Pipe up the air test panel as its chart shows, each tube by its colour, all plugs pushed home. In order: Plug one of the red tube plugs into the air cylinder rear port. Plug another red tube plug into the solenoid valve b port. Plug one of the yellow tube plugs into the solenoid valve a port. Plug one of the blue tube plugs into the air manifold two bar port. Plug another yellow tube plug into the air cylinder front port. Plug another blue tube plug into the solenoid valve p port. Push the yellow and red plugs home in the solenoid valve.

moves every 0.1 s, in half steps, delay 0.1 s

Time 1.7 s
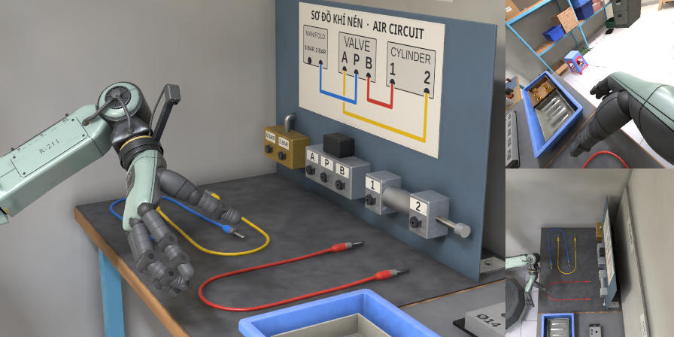C517 R482606508578558475454526415115t519487648i527625649m505626650r484626645e375600523

hold
R500496500
R500486500e500486500
R500472500e500470500
R500462500e500460500
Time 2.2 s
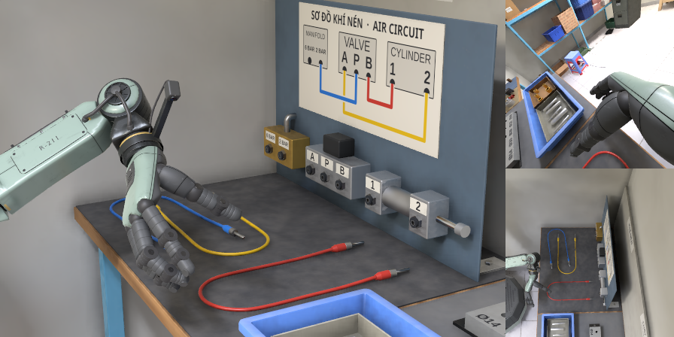C517 R482604508578558475454526415115t519487648i527625649m505626650r484626645e375599523

R500452500e502458500
R500448500e504458502
R500452500e502460500
R500462500e500460500
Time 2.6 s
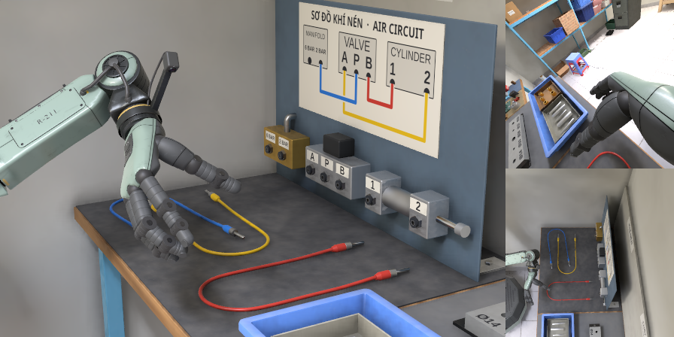C517 R482593508578558475454526415115t519487648i527625649m505626650r484626645e376590523

R500462500e500460500
R500460500e500460500
R500460500e500460500
R500462500e498460500
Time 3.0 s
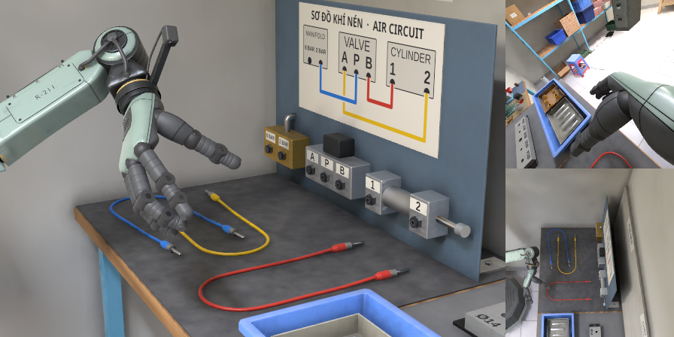C517 R482584508578558475454526415115t519487648i527625649m505626650r484626645e376581523

R498462500e498460500
R498462500e498460500
R500460500e500460500
R500464500e500460500
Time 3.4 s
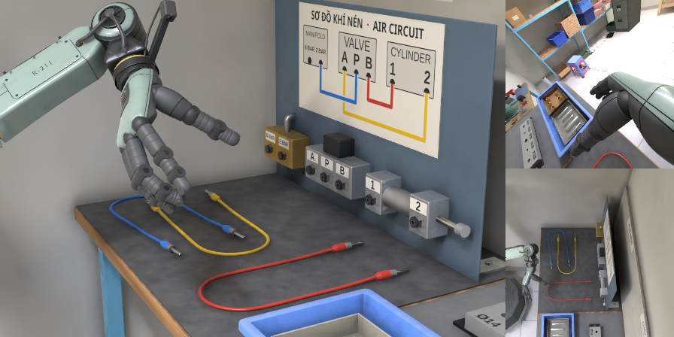C517 R482575508578558475454526415115t519487648i527625649m505626650r484626645e376572523

R500474500e496462498
R500488500e496478498
hold
hold
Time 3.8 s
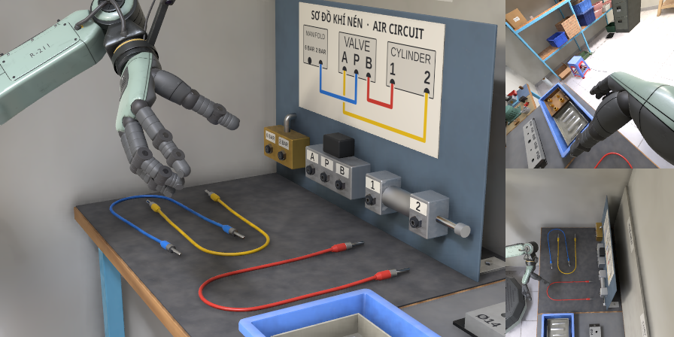C517 R482571508578558475454526415115t519487648i527625649m505626650r484626645e375564523

hold
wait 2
Ri499500500m500496500
Ri497500500m500472496r500482501
Ri494500500m501440475r500449490
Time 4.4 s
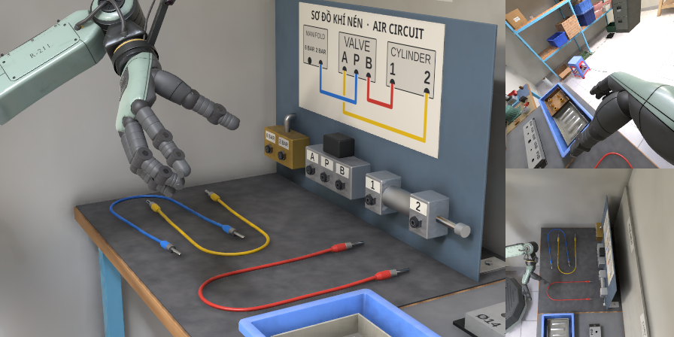C517 R482571508578558475454526415115t519487648i527625649m505625650r484626645e375565523

Ri494500499m502440453r502428457
Rm502463451r503447438
Rm502487471r502479450
hold
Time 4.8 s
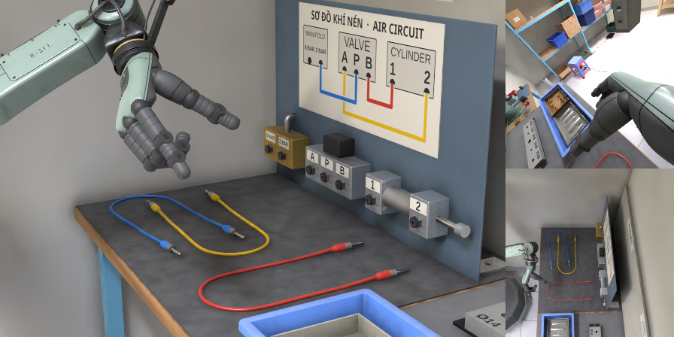C517 R482571508578558475454526415083t519487647i521621650m507557604r486551604e375565523

Rm500498493r500500493
R500500502t500501500i499500500
R507506514500494502500t500504501i499497500
R516514531498486504500t500507501i500494500
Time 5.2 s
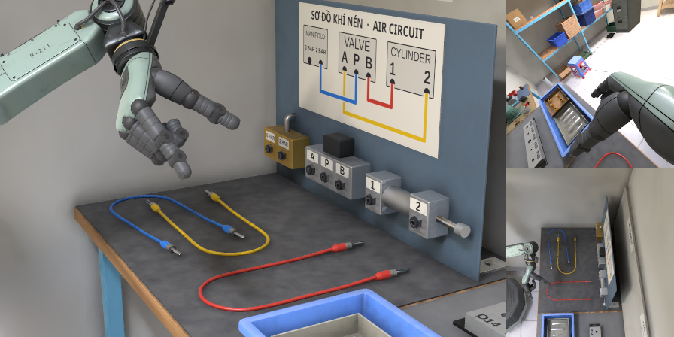C517 R482571508578558475454526415080t520487648i520620650m508552590r486548580e375565523

R524524549496478508500t500509501i500491500
R531530566496472510500t500510500i500491499
R536534574495468512500t500511500i500490500
R538536576493468512500t500511500i500490497
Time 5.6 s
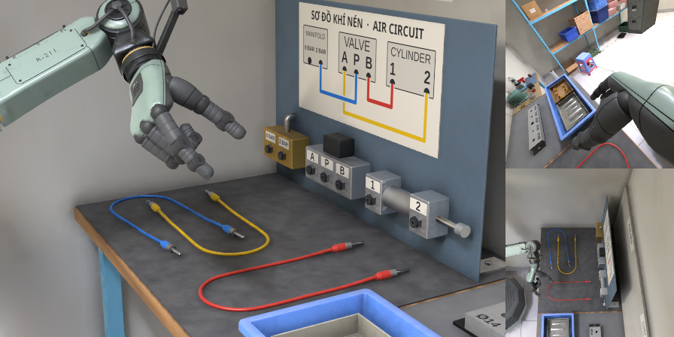C517 R487576519577562486466521408064t520498649i520609650m507552589r486548580e376564525

R538536576493466512500t500510499i500490491
R538536576495466512500t500509494i501491486
R538534576495466512500t500511486i502492484
R538534578494466510500t502511482i502491490
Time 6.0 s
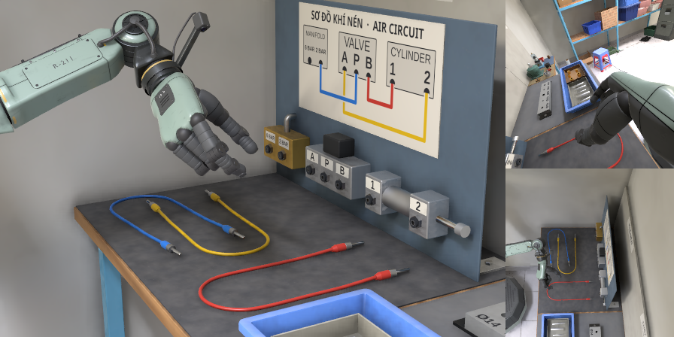C517 R496584537573568501488514402042t520512647i520594641m507552589r486548580e380563528

R538536578492466510500t502508486i502491495
R538536578492466510500t501508493i501490499
R538534578492466508500t500509498i500495500
R538536576492466508500t500509500i500495500
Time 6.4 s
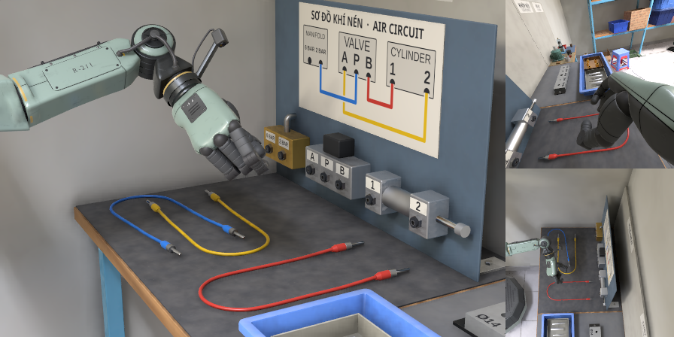C517 R504593555565574514513507401024t522524629i523583630m507552589r486548580e386561534

R538534576492466508500i500496500
R536532572492468508500t500501500
R531526558492474506500t500501500
R522518541494482504500t500502500i500499500
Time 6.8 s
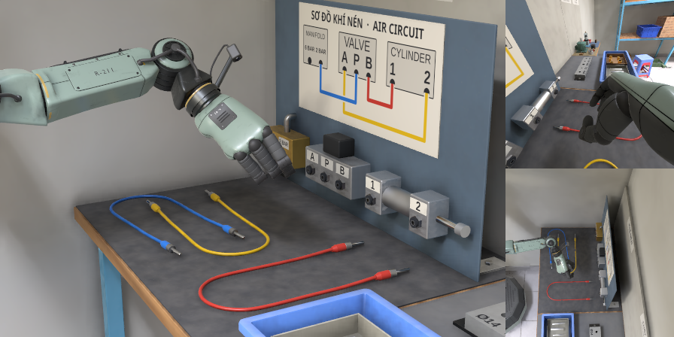C517 R512601572556579523536502407013t522533629i523578631m507552589r486548580e393557540

R511510523498490502500t500500499i500498499
Rt501503498i501495498m500500498r500500498
Rt500502500i500501500m500501500r501500500
Rt500502500i500499500
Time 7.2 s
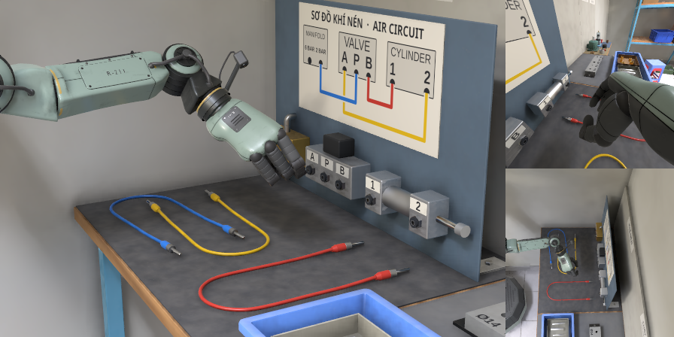C517 R515604578553581526544500410010t522534628i524575630m507552589r486548579e396555542

Rt500500501i500502501r500500501
R500500500m500500501
R496500502i500501500 B502500499
R492498498 B503500498
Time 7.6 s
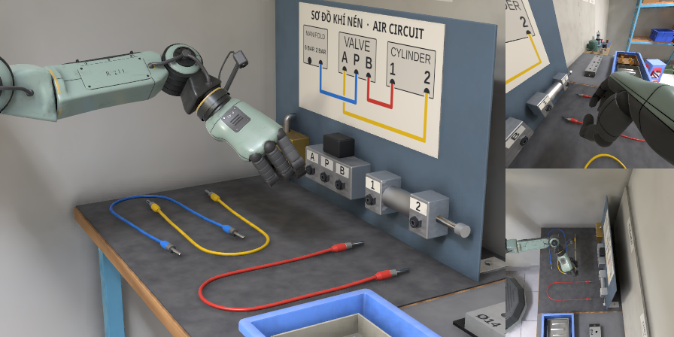C517 R515604578553581526544500410010t522536629i524576630m508553589r487548580e396555542

R492500496 B505500498
R490500498 B506500497
R486500497500498500500 B507500496
R484502497 B508500495
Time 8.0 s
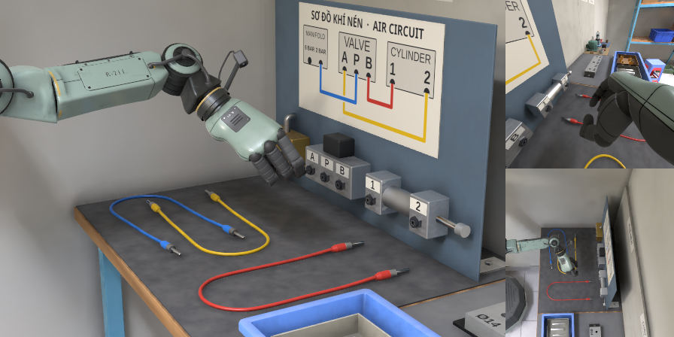C517 R515603578553581526544500410010t522536629i524577630m508553589r487548580e396556542

R480500497 B510500495
R478498497500498500500 B511500495
R476502499 B512500494
R476502499500498500500 B513500493
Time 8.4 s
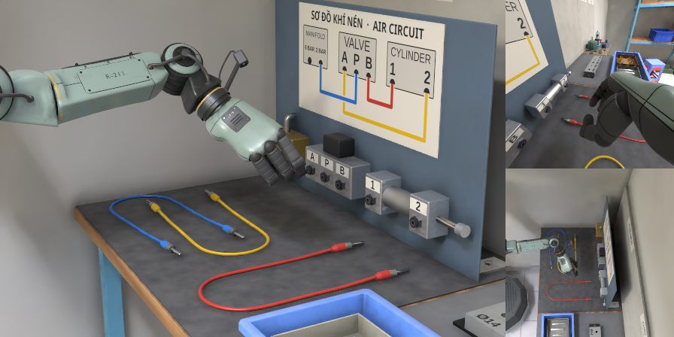C517 R515603577553581526544500410010t522536629i524577630m508553589r487548580e396558541

R472500499500498500500 B513500493
R470500499500498500500 B514500493
R468500498500496500500 B515500493
R468500500 B516500492
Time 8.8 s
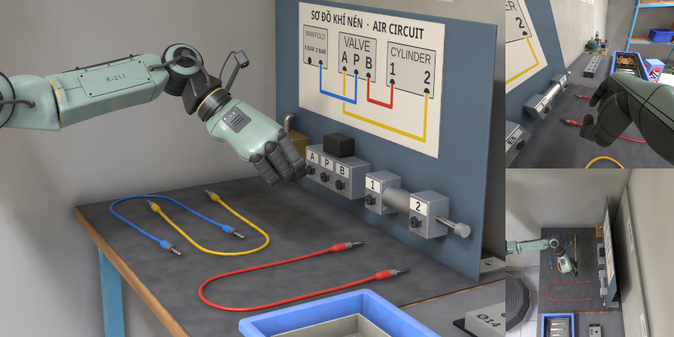C517 R515603576553581525543500410010t522536629i524577630m508553589r487548580e396560541

R466502500500498500500 B516500492
R466500500500496500500 B516500492
R466502500 B516500492
R466500500500498500500 B516500492
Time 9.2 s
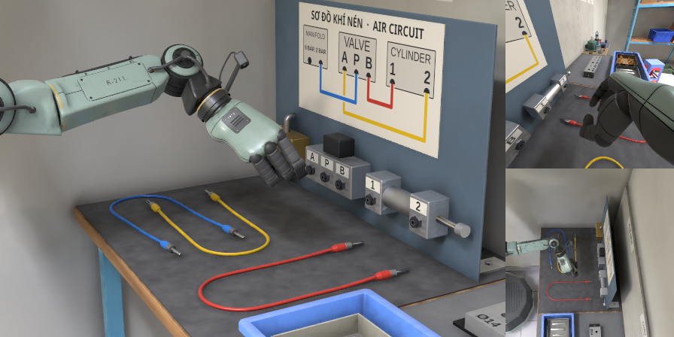C517 R515603576553581525544500410010t522536629i524577630m508553589r487548580e396563541

R466500500500496500500 B516500492
R466500500 B516500492
R466500500500498500500 B516500492
R466500500500496500500 B516500492
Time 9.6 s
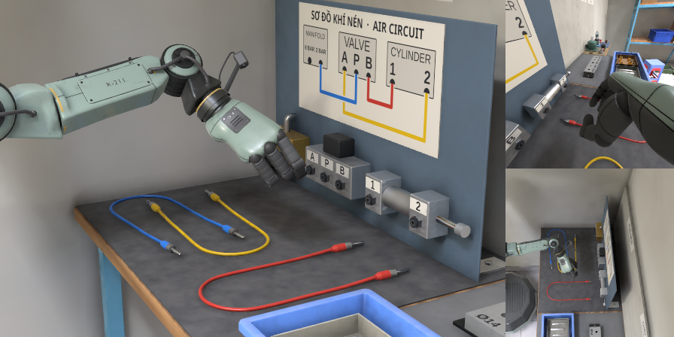C517 R515603576553581525543500410010t522536629i524577630m508553589r487548580e397565540

R468500500 B515500492
R470502502500498500500 B514500492
R470500502500496500500 B514500493
R472500503 B513500494
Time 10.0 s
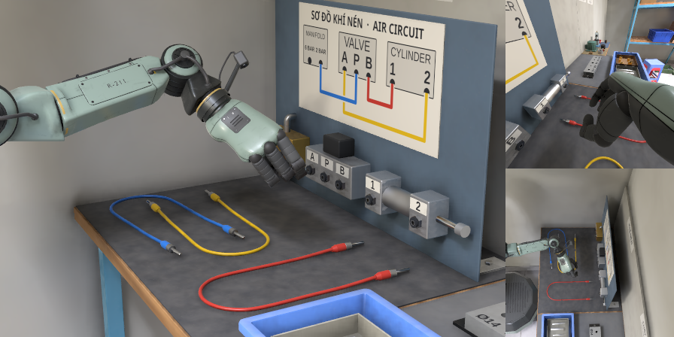C517 R515603576553581525543500410010t522536629i524577630m508553589r487548580e397566540

R476500505500498500500 B512500494
R476500503500496500500 B511500495
R478500503 B509500495
R482500503 B508500496
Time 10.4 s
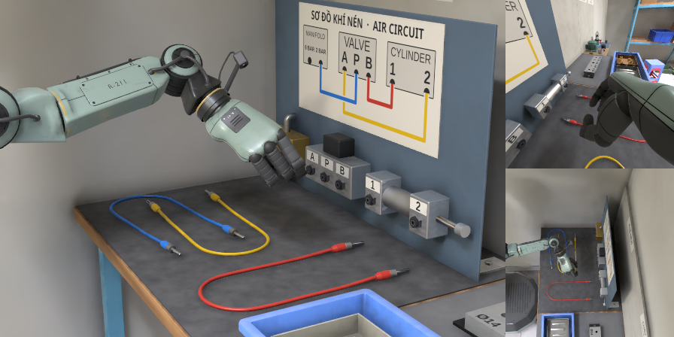C517 R515603577553581525544499410010t522536629i524577630m508553589r487548580e398566539

R484498501500498500500 B507500497
R486500503 B506500497
R490500503 B505500498
R492500502500498500500 B503500499
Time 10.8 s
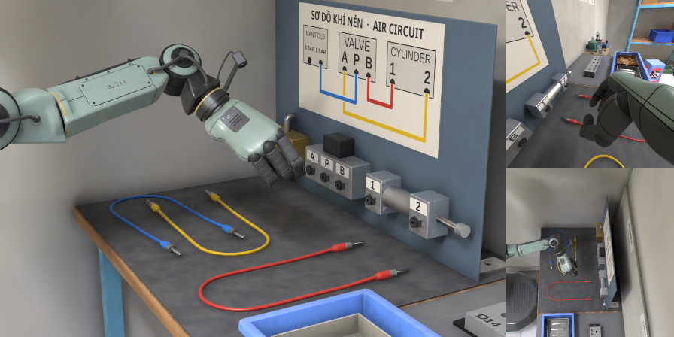C517 R514603577553581525544499410010t522536629i524577630m508553589r487548580e398567538

R494500502 B502500499
R496500502
R498500504
R500500502
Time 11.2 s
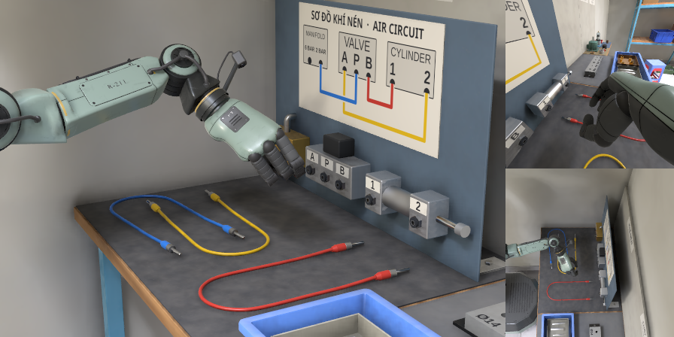C517 R514603578553581526544499410010t522536629i524577630m508553589r487548580e398567538

hold
R500500500
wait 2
R510518497498500502500
R520538495498498506500
